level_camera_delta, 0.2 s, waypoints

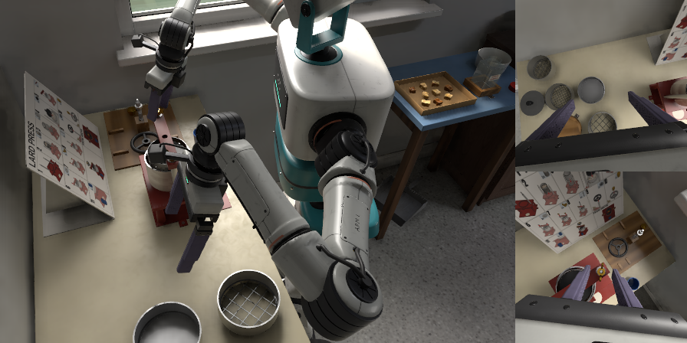R -247 751 946, -29 95 11, 36 0 93, 52. L -126 686 480, -33 94 -10, -29 0 96, 128. Base. Camera 997, 3 72 69, 100 -4 0

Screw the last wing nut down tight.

R500499500499500497500 L500500500 B500500500
